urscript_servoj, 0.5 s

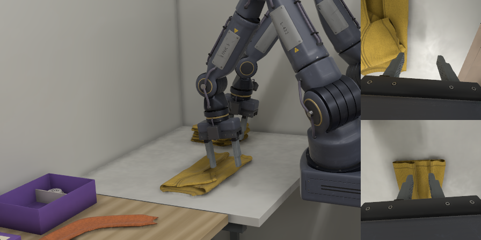R joints -37 41 -23 112 -16 28 121, 447 -85 867, 18 0 -98, -98 -3 -18, 30. L joints -38 41 -37 116 7 41 -87, 371 154 854, -14 0 -99, -99 -2 14, 65. Torso joints 500. Base. Camera -308 1589 1362, 48 -85 -23, -87 -48 -5
servoj([-0.6480, 0.7090, -0.3963, 1.9472, -0.2855, 0.4860, 2.1098]) # right
rq_move(185) # right
servoj([-0.6678, 0.7082, -0.6513, 2.0255, 0.1237, 0.7100, -1.5197]) # left
rq_move(103) # left
set_torso([0.500])
set_base([0.000, 0.000, 0.0000])

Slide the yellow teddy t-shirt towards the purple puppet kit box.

servoj([-0.6551, 0.6762, -0.3781, 2.0202, -0.3833, 0.4257, 1.9725]) # right
rq_move(178) # right
servoj([-0.6750, 0.7850, -0.6728, 1.8437, 0.1782, 0.8639, -1.3516]) # left
rq_move(117) # left
